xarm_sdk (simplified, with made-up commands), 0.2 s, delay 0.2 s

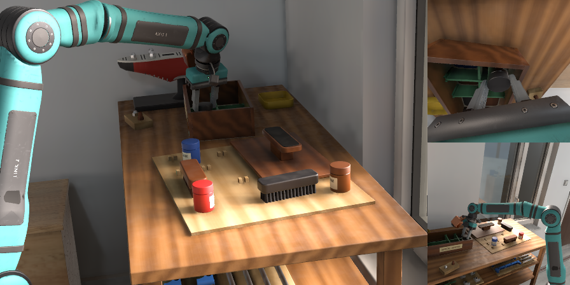R 793 139 896, 6 30 -95, -98 20 0, 45. Base. Camera -364 -1482 1472, 56 76 -33, 79 -61 -7
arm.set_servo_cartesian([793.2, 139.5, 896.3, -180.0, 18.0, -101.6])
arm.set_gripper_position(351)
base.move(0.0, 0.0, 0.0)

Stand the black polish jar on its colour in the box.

arm.set_servo_cartesian([793.0, 139.7, 869.0, -180.0, 18.0, -101.6])
arm.set_gripper_position(274)
base.move(0.0, -0.1, 0.0)
